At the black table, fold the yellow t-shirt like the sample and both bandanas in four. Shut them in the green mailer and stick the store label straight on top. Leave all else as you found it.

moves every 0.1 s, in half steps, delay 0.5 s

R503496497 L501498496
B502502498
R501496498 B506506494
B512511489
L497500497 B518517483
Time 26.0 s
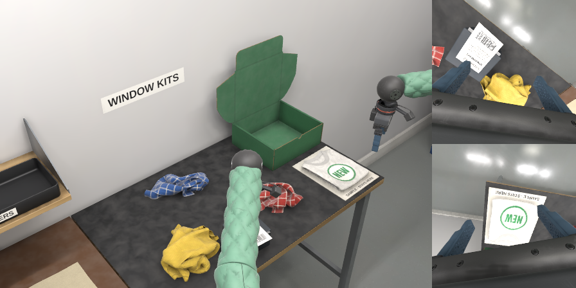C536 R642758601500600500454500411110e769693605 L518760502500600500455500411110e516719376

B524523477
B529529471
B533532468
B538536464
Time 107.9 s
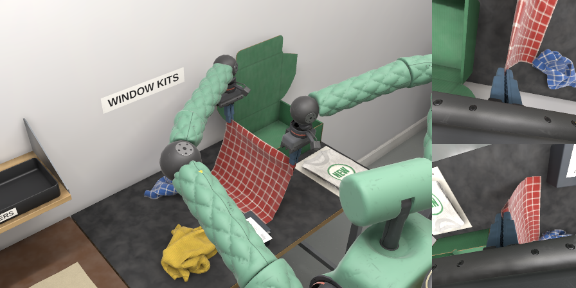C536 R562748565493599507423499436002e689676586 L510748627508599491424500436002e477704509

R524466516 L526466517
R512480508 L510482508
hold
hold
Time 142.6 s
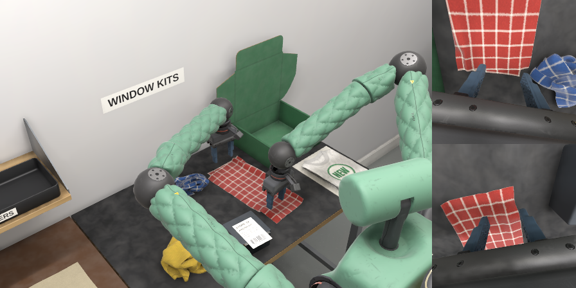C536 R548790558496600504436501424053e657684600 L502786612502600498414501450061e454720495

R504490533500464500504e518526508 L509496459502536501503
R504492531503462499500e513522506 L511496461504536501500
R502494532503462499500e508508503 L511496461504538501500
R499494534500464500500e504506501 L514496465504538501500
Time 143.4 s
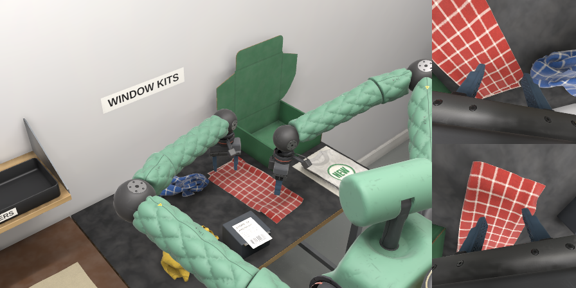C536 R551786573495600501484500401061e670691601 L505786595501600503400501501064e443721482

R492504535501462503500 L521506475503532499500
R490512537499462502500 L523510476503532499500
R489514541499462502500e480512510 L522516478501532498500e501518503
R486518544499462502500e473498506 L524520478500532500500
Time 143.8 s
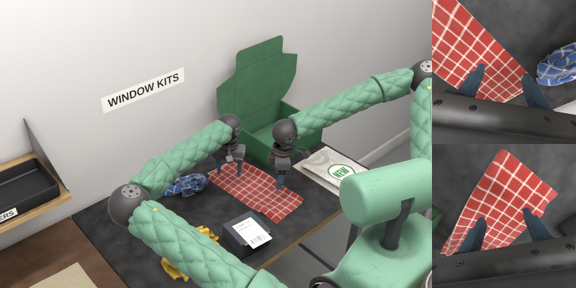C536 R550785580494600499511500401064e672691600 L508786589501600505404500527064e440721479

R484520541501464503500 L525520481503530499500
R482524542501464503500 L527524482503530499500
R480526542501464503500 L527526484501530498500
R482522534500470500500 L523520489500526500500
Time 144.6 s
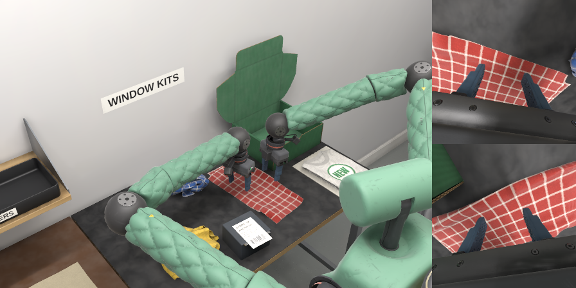C536 R545793598493600495560500420064e668695603 L518794581505600506426500567064e438727478

hold
R501500498 L501500498
R499512497e478496501 L501512498
R497524497e466486499 L500524500
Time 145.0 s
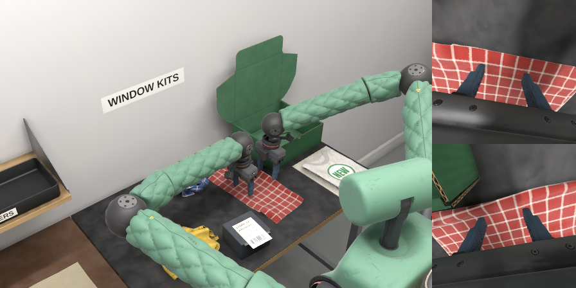C536 R544796602494600494568500427064e666697604 L520796580506600507432500573064e438729478

R497530497e465496503 L498530499
R497530497e472508508 L498528499497500501500
R499518497 L501516498
L503504497500500500500
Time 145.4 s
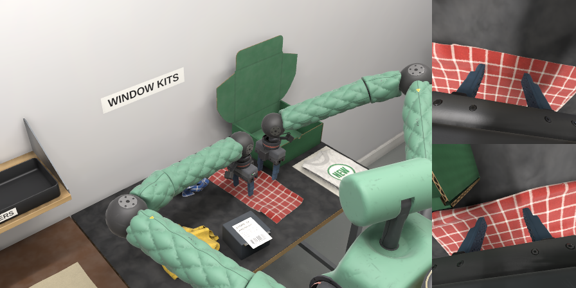C536 R543797602493600494568501427064e665696604 L521797580506600506432500573064e438730478

R501498496
hold
hold
hold
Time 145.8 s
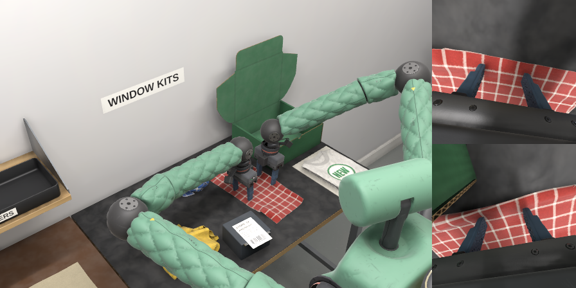C536 R543803602493600494568500427064e662695604 L520803581506600505432500573064e439733480

L498498499
R501496498 L498498499
hold
hold
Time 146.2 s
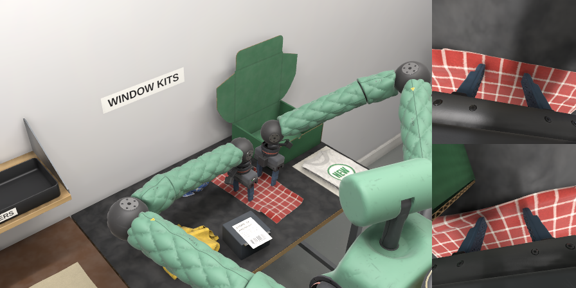C536 R543803601493600495568501427064e662695604 L520803581506600506432500573064e439733479

hold
L501500498
R499500497 L501502498
R499504497500500500493 L501502498500500500494
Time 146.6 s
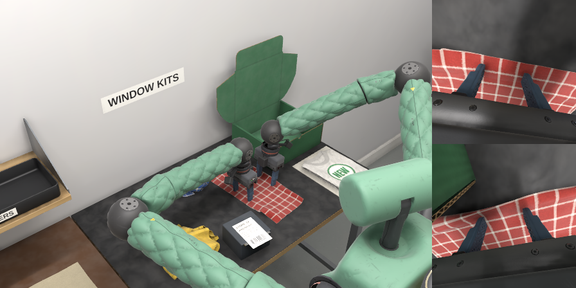C536 R543803602493600495568500427064e662695604 L520803581506600506432500573064e439733479

R499506497
R501504496
R501504496 L501498496
L501502496
R499504497 L501504498
R499504497500500500495 L498506499500500500492
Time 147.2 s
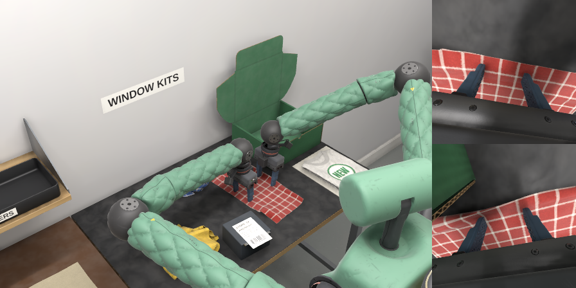C536 R543804602493600494568500427057e661695604 L520804581506600505432500573063e439734480

hold
L499506497
hold
R501504498500500500493 L499506497500500500495
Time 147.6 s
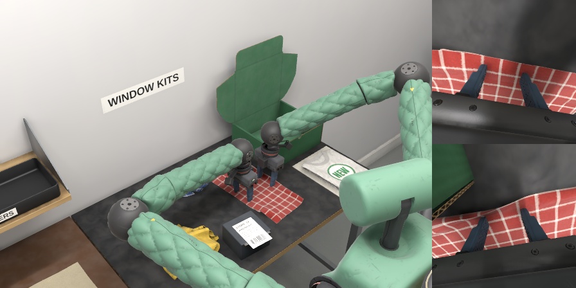C536 R543805601494600494568500427057e661695604 L520805581506600506432500573058e439734480

hold
L501504498
R501502498
R501502498499500502495 L499504497500500500493
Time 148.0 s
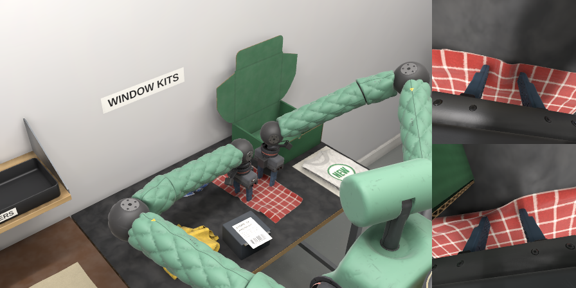C536 R543805601494600494568500427052e661695604 L520805581506600505432500573050e439734480

hold
hold
R499504497
R499504497500500500493 L499502496500500500495
L501504498
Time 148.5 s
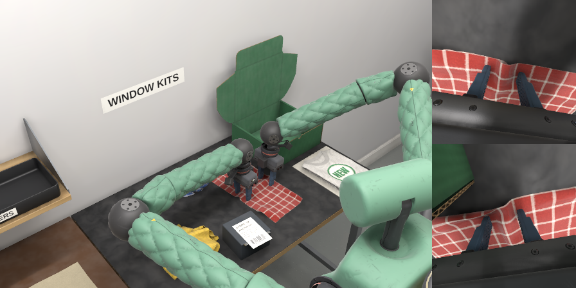C536 R543805601494600494568500427041e661695604 L520805581506600505432500573039e439734480

R501502498 L501504498
hold
R501502498502500501495 L499504497501500498494
R501504496
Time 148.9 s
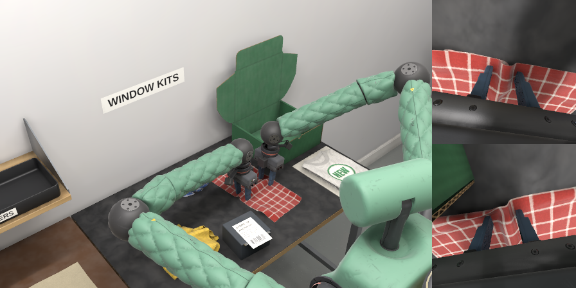C536 R543805601493600494568500427034e661696604 L520805581506600505432500573034e439734480

hold
hold
R501502498500500500494 L501504496500498500494
hold
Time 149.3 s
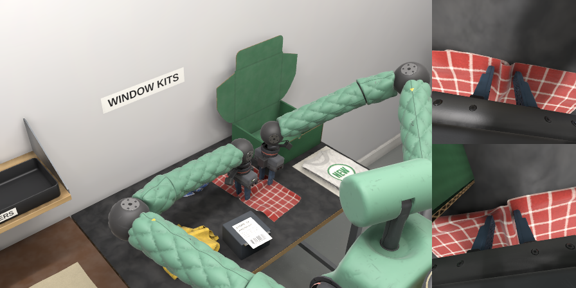C536 R543805601493600494568501427029e661695604 L520805581506600505432501573028e439734480

R499504497 L501504498500500500500
hold
R501504498500500500493 L499504497500500500494
hold
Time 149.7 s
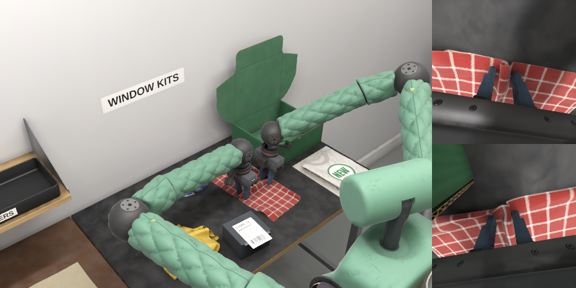C536 R543805601493600494568500427023e661695604 L520805581506600505431500573022e439734480

hold
hold
R501502498500500500494 L501506496500500500493
hold
R499504497 L499504497
